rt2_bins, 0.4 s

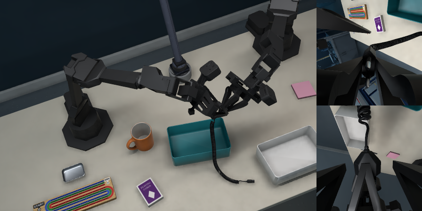R 426 -51 305, 20 67 -71, -97 3 -25, 60. L 436 -43 298, 10 -83 -55, 26 56 -79, 13. Camera 980 -402 1214, -58 16 -80, 42 90 -12

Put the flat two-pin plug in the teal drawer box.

0 125 98 147 122 120 134 0 128 127 135 122 126 134 244
